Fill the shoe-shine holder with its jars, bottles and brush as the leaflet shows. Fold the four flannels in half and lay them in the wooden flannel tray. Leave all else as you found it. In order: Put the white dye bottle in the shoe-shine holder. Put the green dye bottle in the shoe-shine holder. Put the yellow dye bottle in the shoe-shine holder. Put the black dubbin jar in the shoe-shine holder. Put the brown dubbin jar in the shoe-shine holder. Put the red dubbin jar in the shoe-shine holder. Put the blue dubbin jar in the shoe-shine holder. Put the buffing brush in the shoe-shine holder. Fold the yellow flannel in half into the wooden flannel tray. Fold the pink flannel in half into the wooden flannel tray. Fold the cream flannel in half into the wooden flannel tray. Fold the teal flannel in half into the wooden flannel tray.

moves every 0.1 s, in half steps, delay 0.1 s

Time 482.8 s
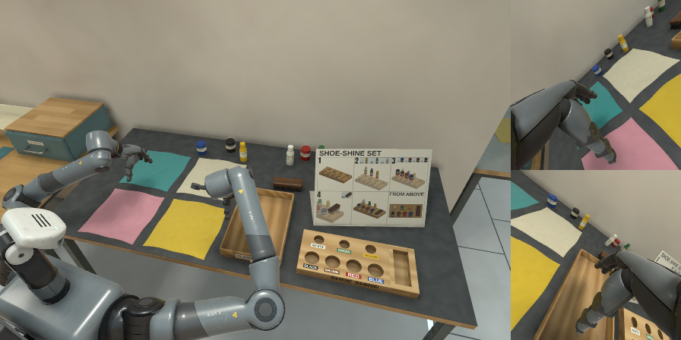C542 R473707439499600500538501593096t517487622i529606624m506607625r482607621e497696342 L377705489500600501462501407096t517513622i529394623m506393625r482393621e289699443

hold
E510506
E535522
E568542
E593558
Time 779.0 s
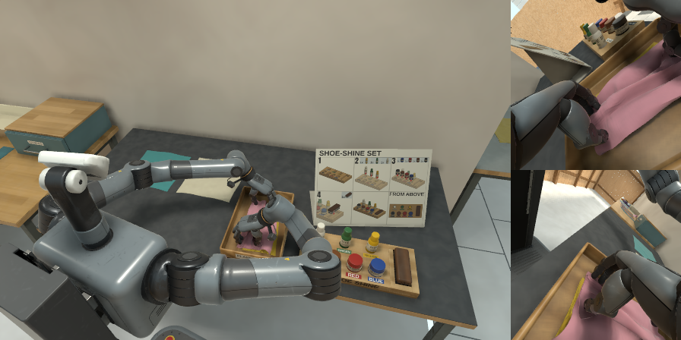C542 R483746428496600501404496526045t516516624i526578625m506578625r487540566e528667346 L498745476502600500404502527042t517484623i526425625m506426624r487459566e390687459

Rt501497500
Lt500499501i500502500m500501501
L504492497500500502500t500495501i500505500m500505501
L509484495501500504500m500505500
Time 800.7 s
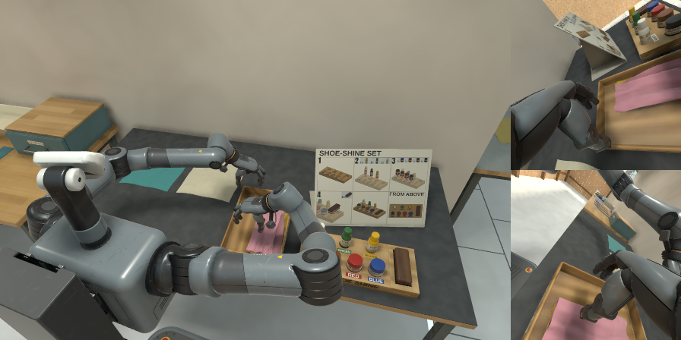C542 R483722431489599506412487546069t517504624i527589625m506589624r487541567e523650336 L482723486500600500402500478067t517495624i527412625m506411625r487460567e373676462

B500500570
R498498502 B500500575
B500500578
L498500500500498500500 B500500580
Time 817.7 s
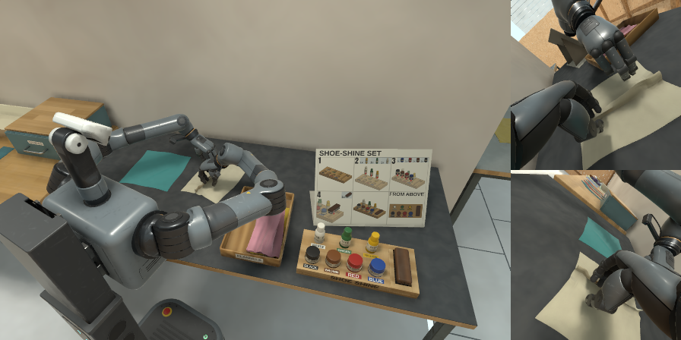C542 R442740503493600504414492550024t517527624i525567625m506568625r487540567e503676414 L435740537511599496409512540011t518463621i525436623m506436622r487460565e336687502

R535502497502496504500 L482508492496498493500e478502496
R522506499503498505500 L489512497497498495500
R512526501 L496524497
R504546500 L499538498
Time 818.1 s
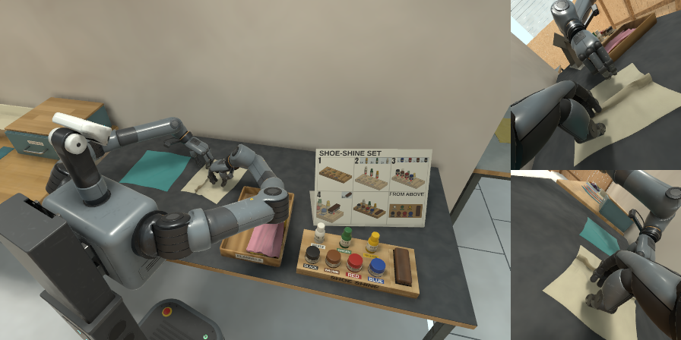C542 R451741502490599506413488548024t517527624i525567625m506568625r487540567e505679410 L431741535516599494409517539022t517472623i525433624m506434624r487460567e330688500

R498540501 L500534500
R498522501 L500520500
R499508498
R501506497 L497506499t500501500
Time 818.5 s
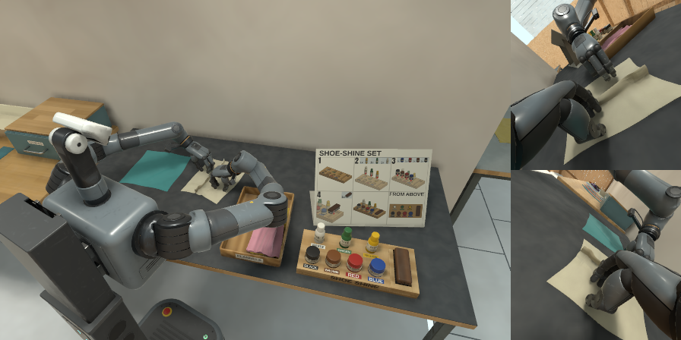C542 R451748503489599506413488548025t517526624i525567625m506568625r487540567e504683410 L431747535516598494409517539023t517473623i525433624m506433624r487460567e331691500

R504506495498498501500 L493506504498498501500
R511506492498496501500t501499500 L488506507498496501500
R517504489498494501500 L481504508500494500500t501503501
R518504488500494500500t501495501 L480502509500494500500t501506501
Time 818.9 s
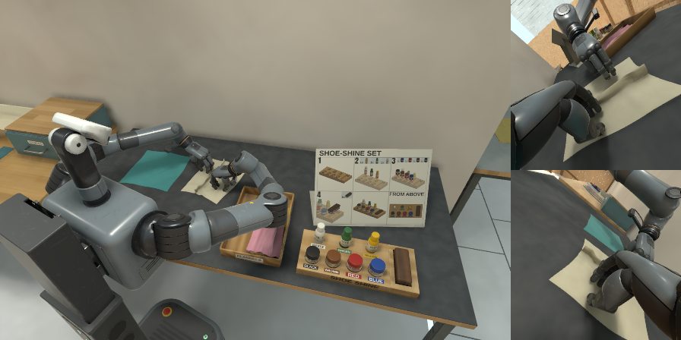C542 R452748502489599506412488547021t516530623i525567625m506568625r487540567e504683410 L430748535516599493409517537020t517469622i525433624m506433624r487460567e330691500

R518504488500494500500 L478502510500494500500t500507502
R519504490500494500500t501493501 L478504510500494500500t500507501
R519504490499494498500t500492502 L480504509500494500500t500507502
R518504491 L484504508498494501500t499508502
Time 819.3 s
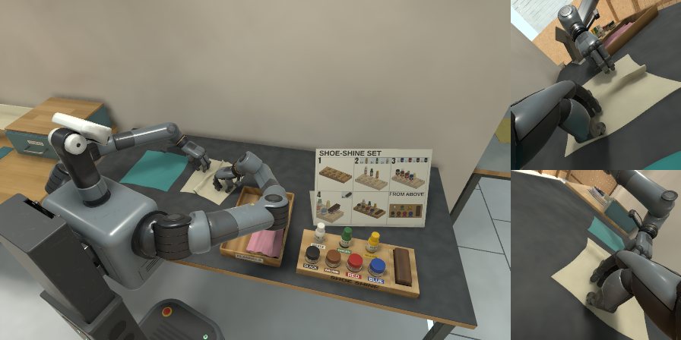C542 R455748499489599506410487543020t517531623i525567625m506568625r487540567e505684408 L426747537517598494407517533020t518470623i525433624m506433624r487460567e326690499

R514504492500496500500t500491502 L486504508t499509502
R511502494 L488504507500498500500t499509501
R507498496t500491501 L493498504t499510501
R504488498 L496488502
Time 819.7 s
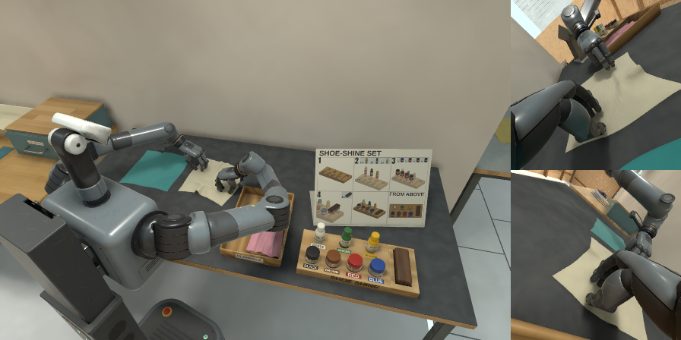C542 R458748498489599506409487540023t518528623i525567625m506568625r487540567e505684407 L423747538517598495406518530021t518471623i525433624m506433624r487460567e324690498

R499474503t499493501 L500474500t498508501e496480505
R493464504t499498500i500503500m500502500 L506464499t499504500i500497500m500497500
R480474501499500498500t499502499 L522474502502502504500t500498499
R468490499498498496500t500503499i500503500m500503500 L538490507501502506500i500497500m500496500
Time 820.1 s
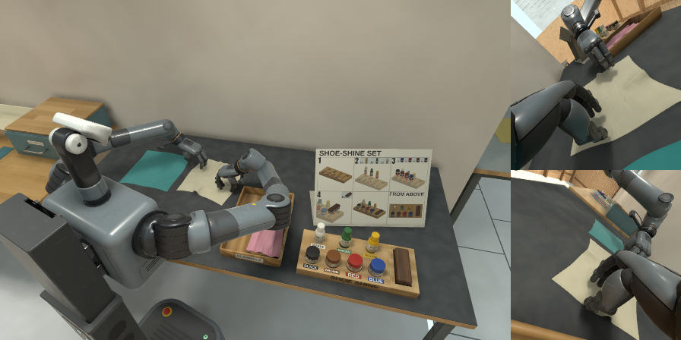C542 R458744498489599505409488540031t517520625i525568625m506568625r487540567e506681407 L423743538517598495406518530031t516480624i525433624m506433624r487460567e323687499

R454502499498496496500t500498499i501505500m500506500 L553502515502502508500t501501499i501494500m500494500
R445502500497494495500t500499500i500503500m500503500 L561504517503500510500t500501500i500497500m500496500
R440500498497494495500t500493500i501507500m500507500 L564502518505500509500t500507500i501492500m500492500
R440500498497494495500t500498500i500502500m500502500 L564500518505500509500t500502500i500498500m500498500
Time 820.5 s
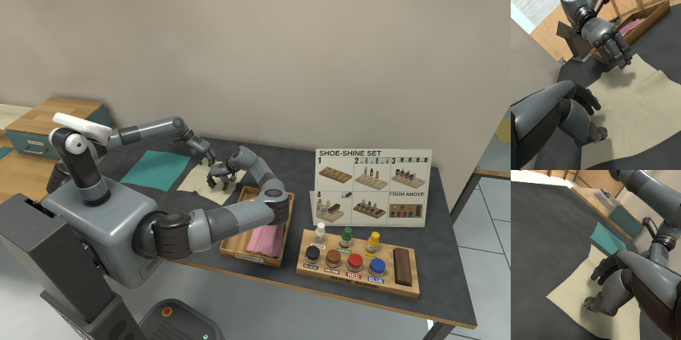C542 R449743498492600503408491538036t517520623i526573625m506573625r487540567e505679410 L433742541511599496406512531037t517480623i526427624m506427624r487460567e335687502

R444500498497494495500t500493500i501507500m500507500 L560500518505500509500t500507500i501493500m500493500
R453500500500494496500t500498500i500501500m500502500 L556502516505500509500t500502500i500498500m500499500
R463500499501496497500t500493500i501507500m500507500 L542502511504500507500t500507500i501493500m500493500
R472500499499496498500t500493500i501507500m500506500 L530500509t500506500i501494500m500494500
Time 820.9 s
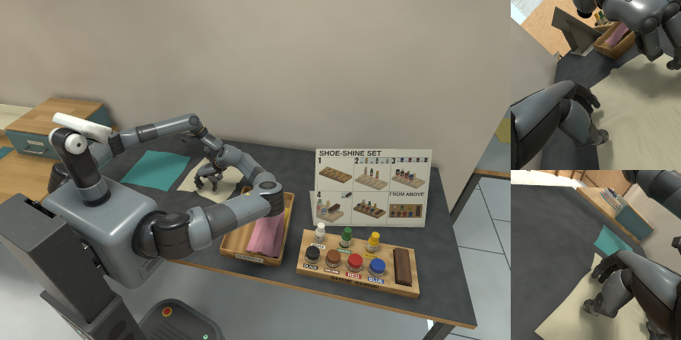C542 R437743498496600502406495534047t517515624i526578625m506579625r487540567e501678416 L446742545504600498405504532048t517485624i526421624m506421625r487460567e352686503

R486500499m500506500 L514498506501500502500t500506500
Ri500503500
hold
hold
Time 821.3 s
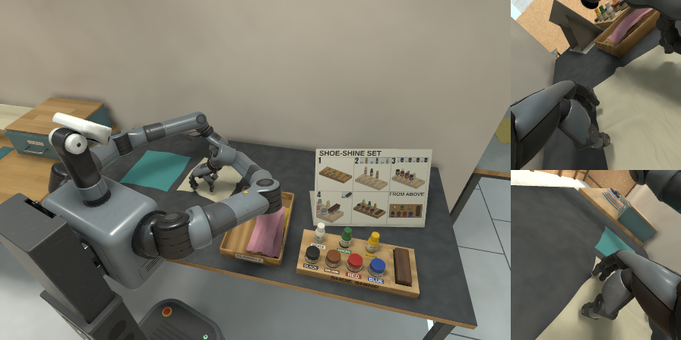C542 R433743498497600501405496532060t516509624i527585625m506585625r487540567e500677418 L450742546502600499405502532060t517491624i527415624m506415625r487460567e359685502

R497502504500504500500t500504500i500497500m500497500 L500504496502504499500t500496500i500503500m500503500
R493506508500508500500i500498500m500498500 L501506493501510497500t500495500i500502500m500502500
R490508512500510500500t501515499i500493500m500494499r500500498 L502508490499512498500t501485499i499507500m500507499r500500498
R492508511500512500500t500503500i500497500m500497500r500500501 L502508492499510498500t500499500i500501500m500501500r500500499
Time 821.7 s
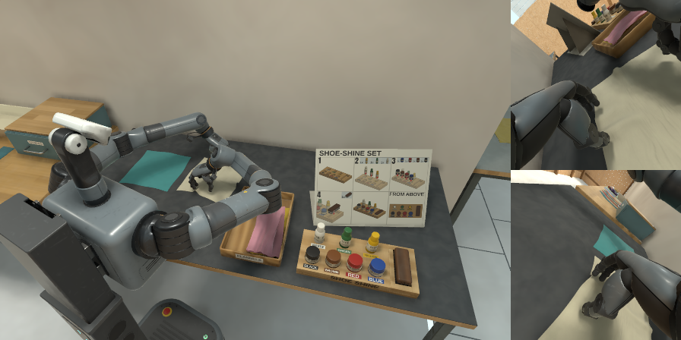C542 R432744499496600501407496536055t517512624i527583625m506583625r487540566e500677419 L450743545503600499407503536054t517488624i527417624m506417625r487460567e359686502

R493506513501512502500t501510499i500494500m500494499r500500499 L501508493500510500500t501489499i499507500m500506499r500500498
R492506511503510501500t500495500i500501500m500500501r500500501 L501508493500510500500t500505500i500499500m500500501r500500501
R495512507i500501500m500501500 L502512495i500499500
R498516501500502500500 L499514498i500498500
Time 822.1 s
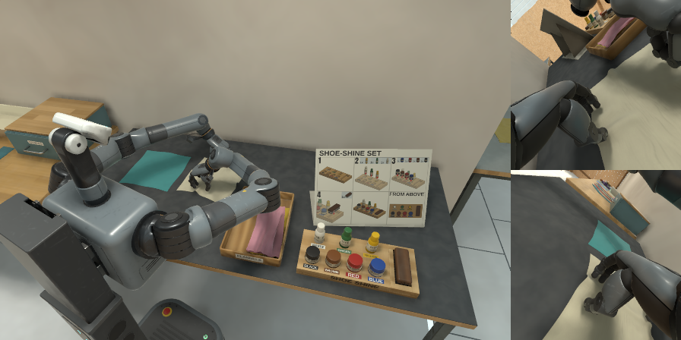C542 R431745501496600502410496543044t517518623i526579625m506579624r487540566e499678420 L451745543503600499410503543044t517482623i526422625m506421624r487460566e361687502

R500516500 L499514498m500499500
R500514500 L500512500
R500510500 L500510500
R500506500 L500508500
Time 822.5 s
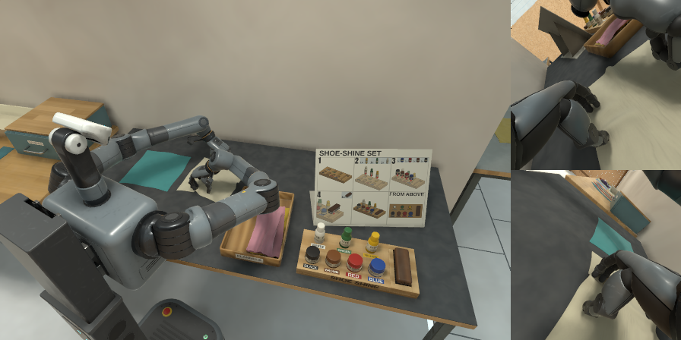C542 R431749501496600502410496543050t517514623i527580625m506580624r487540566e498679420 L450748543503600499410503543050t517486623i527420624m506420625r487460567e362688501

R502506499
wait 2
Lt499500501
R500506500t500502501i500497500m500498500 Lt500498501i500502500m500503500
R498506501500502500500t500505500i500498500 L502508499499502498500t500495500
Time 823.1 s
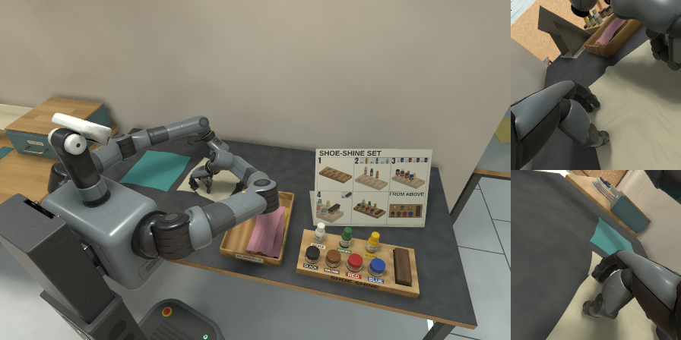C542 R431749501496600502410496543050t517514623i527580625m506580624r487540566e498679420 L451748543503600499410503543050t517486623i527420624m506420625r487460567e362688501

R496506502t501515498i500494499m500494499r500500498 L504508498499504498500t500498500m500502500
R495506503501504502500t502526495i499489499m500489498r500500497 L505510497497506499500t500496499i500502500m500502499
R493506504499504503500t503535491i499485497m500485496 L508508498t501486498i500506499m500506498r500500498
R494504506499504503500t503529491i499485497m500486496r500500497 L508508498499504498500t500499500i500504500m500505500r500500501
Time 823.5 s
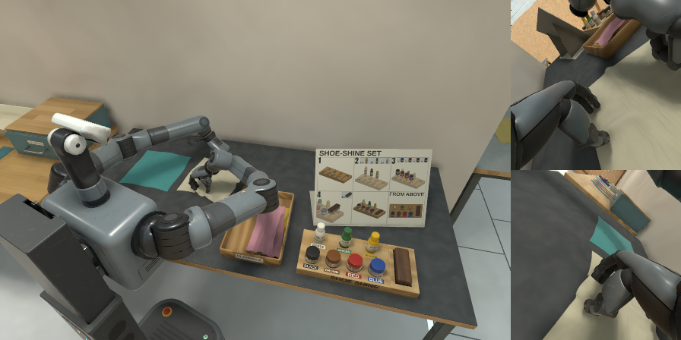C542 R430749501497600502411496545036t516522622i526574624m506575623r487540565e498679421 L451748543503600499411503545049t517488624i526422625m506423625r487460567e364688501

R496502505500506500500t502517495i499487498m500489498r500500497 L507508496499506498500i500504500r500500501
R496500502t500503500i499493499m500495500 L509508495499506498500i500503500m500503501r500500501
R499500503500504500500t500497503i500496500m500498501r500500497 L511508494499506498500t499494500i500501500m500501500
R498502505500506500500t499495503i500497500m500499501 L509508495t500482498i500504499m500505498r500500498
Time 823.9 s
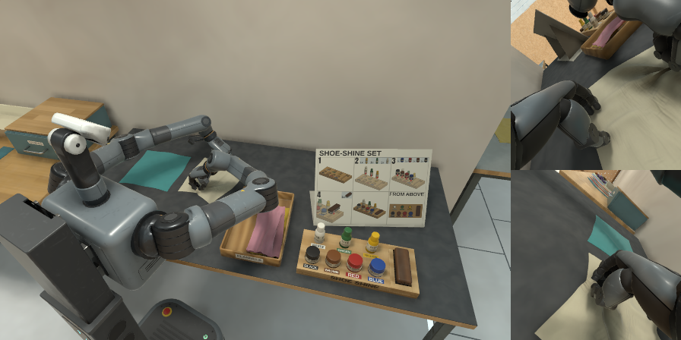C542 R429749502497600502412496548000t519547617i525562623m506561621r487540561e498679421 L452748542502600499412503548045t518489624i526427624m506428624r487460567e366688500

R494502506t500498503i500496500m500498501r500501497 L507508496498504496500t499497500i500503500m500504500r500500499
R495502503500504500500t501509497i499491498m500493499 L507508496498506496500t499498500r500500501
R497500504t502518492i499488496m500490496 L509506495i500502501m500503501r500500501
R497500504501502502500t503519491i499487496m500490496r500501499 L507506496497504499500i500503501m500504501
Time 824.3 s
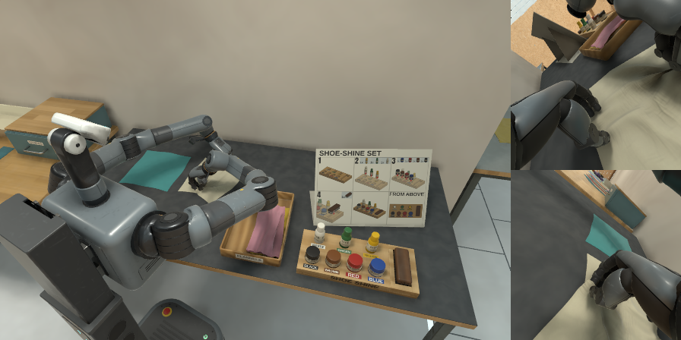C542 R428749503497600502414496551000t518543620i525560623m506559622r487541558e497678422 L453748542503600499414503551041t518489624i526431624m506432624r487460566e368687500

R497500504500502500500r500501499 Li500504500m500505500
R497500504500502500500t503518491i499486495 L504504498499502498500i500505500m500505500
R499500503500502500500t503520491i499486495m500491497r500501499 Li499506500m500506500
R501500502m500491496 Lm500505500
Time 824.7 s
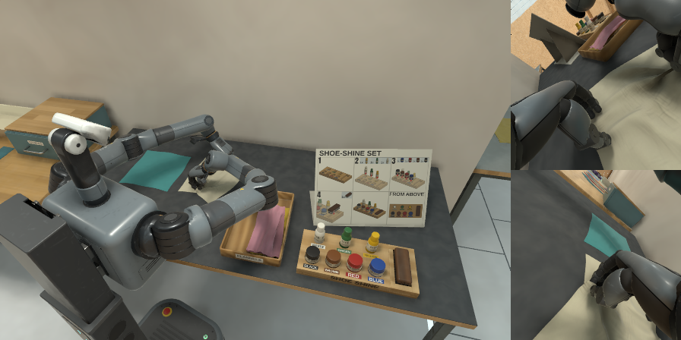C542 R427749503497600502415496552000t517545620i525559624m506556622r487542557e497677422 L454748541502600498415503552040t518492624i525435625m506437625r487460567e369687499

Ri499485495 Li500505500m500505500
Rt504521490i499484494m500489495 Li499506500m500506500
Li499506500m500505500
R500500500 Li499506500m500506500
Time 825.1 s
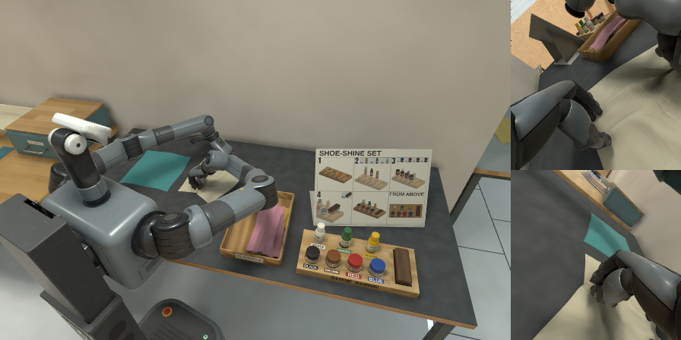C542 R427749503497600502415496553000t517545620i525559624m506556622r486543557e497677422 L454748541502600498415503553034t518492624i525441625m506443625r487460567e369687499

Rt504522489i499483493 Li499506500m500506500
Li499506500m500506500
Li499507499
Lt500480498i499508497m500507496r500500499
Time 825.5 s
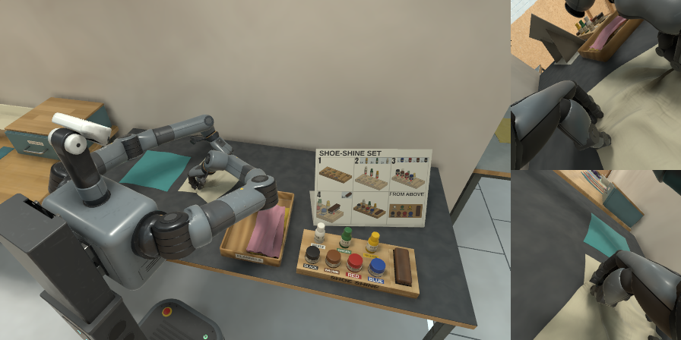C542 R427749503497600502415496553000t517545620i525559625m506555623r486543557e497677422 L454748541503600498415503553027t518491624i524447625m506450625r487460567e369687499

Rm500489494 Lt501467494i499513494m500512492r500500497
Lt503459490i499515493m500515490
Lt503469491i499513494m500511494r500500497
L502500499t503474491m500508496r500500497
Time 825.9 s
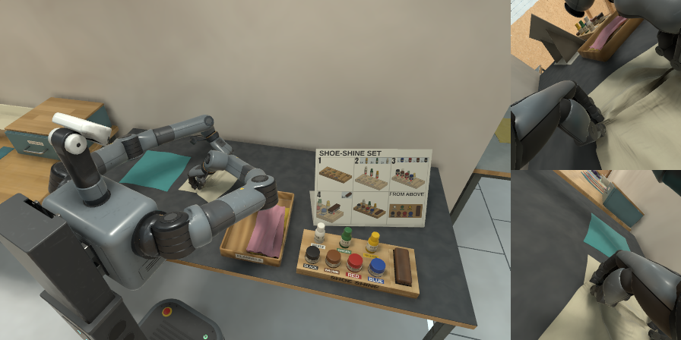C542 R427749503497600502415496553000t517545620i525559625m506555623r486543557e497677422 L454748541503600498415503553000t517473622i523457622m506459620r487460565e369687499

Lt503472490r500500497
Lt503471489r500500497
R500496500 L502496499r500500497
R500484500 L503484501
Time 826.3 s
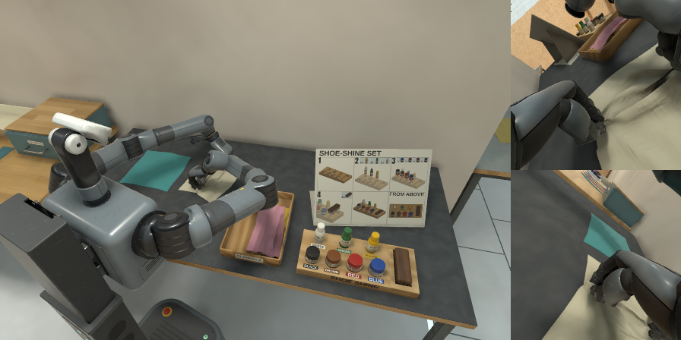C542 R427749503497600502415496553000t517545620i525559625m506555623r486543557e497677422 L454748541503600498415504553000t518472623i523457622m506461620r487460561e369687499

R501470497500498500500 L501470502500498500500t503471489r500499497e488482507
R500456491500494500500 L496456500501496502500
R500450484500494500500 L491448496501494502500
R501452477499492498500 L491450491500492500500r500499499
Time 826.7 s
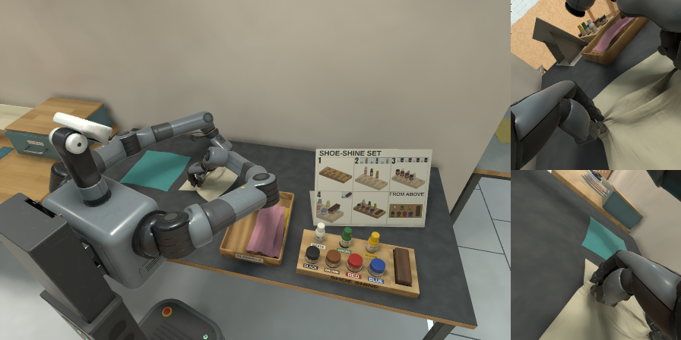C542 R427743503497600502414496551000t517545620i525559625m506555623r486543557e498674421 L454742541503600498414503551000t518471623i523457622m506461620r487459558e367684501

R504452473499490498500 L491454487500490500500
R504456469498490501500 L491456480500490500500r500499499
R505458463498490501500 L490458473500492500500
R507464458500490500500 L489464470500492500500e457480509
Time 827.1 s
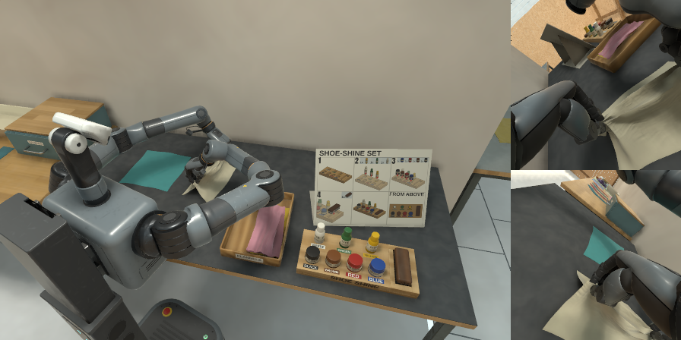C542 R428733497497600502411496546000t517545620i525559625m506555623r486543557e501668418 L452732538503600499411503546000t518471623i523457622m506461620r487458557e358682503

R508468455500492500500 L488468465498490501500e458482506
R507474453498492501500 L489474463498492501500t503471489
R507478453498492501500 L493478461500494500500
R508482451500494500500 L495480457500494500500
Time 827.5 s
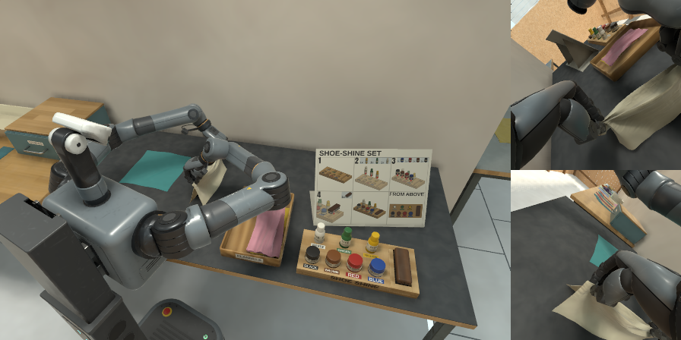C542 R429725487497600502408496540000t517545620i525559625m506555623r486543557e506665411 L450725531502600499408503540000t518471623i523457622m506461620r486458556e348679505

R508482451500494500500 L496482454500494500500
R509484448497494499500 L497484452498494501500
R508486446497494499500 L497486452498494501500
R509488445500494500500 L498488449500494500500
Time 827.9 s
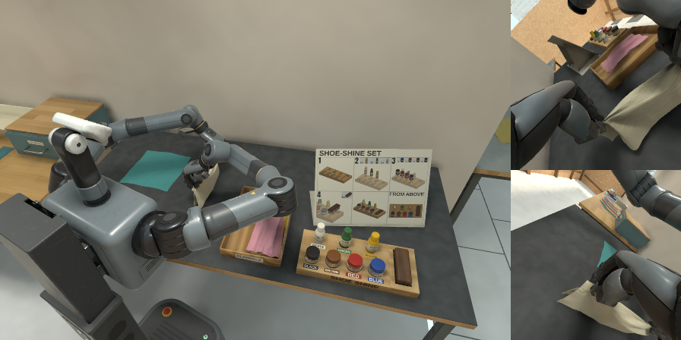C542 R431721477497600502407496535000t517545620i525559625m506555623r486543557e509662402 L449721522502600499407502535000t518471623i523457622m506461620r486458556e342677505

R509492445500492500500 L500492448500494500500
R510496447 L502494449500494500500
R513498448498496501500 L502498453500494500500e488492499
R513500448498496501500 L504500452e496492500
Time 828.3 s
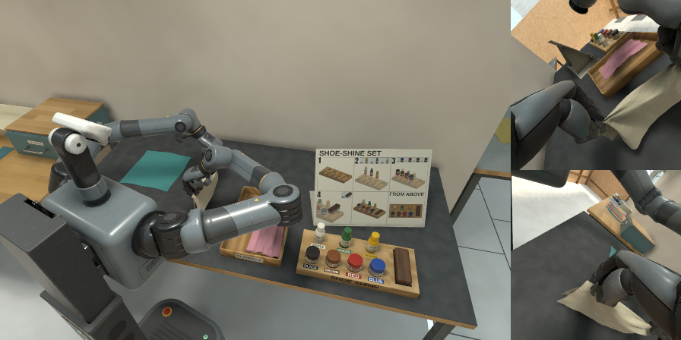C542 R433720465497600502405497531000t517545620i525559625m506555623r486543557e512660392 L449719511502600499405502531000t518471623i523457622m506461620r486458556e338676504

R513502448498496501500 L508500451500498500500
R516500449500496500500 L509500450
R516500449500496500500 L511500449497498499500
R516500449 L515500447499496498500
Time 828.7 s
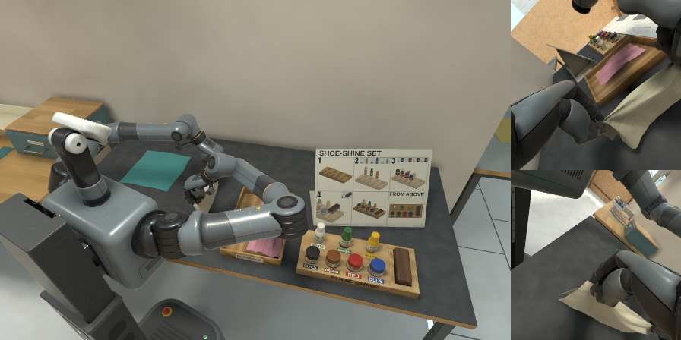C542 R436720454496600501404496529000t517545620i525559625m506555623r486543557e514659380 L451719500502600500404502529000t518471623i523457622m506461620r486458556e338675504

R517502450497496499500 L514502450500496500500
R516502453 L514500454
R514502458 L513500461500498500500
R511502469500498500500 L511502469500498500500
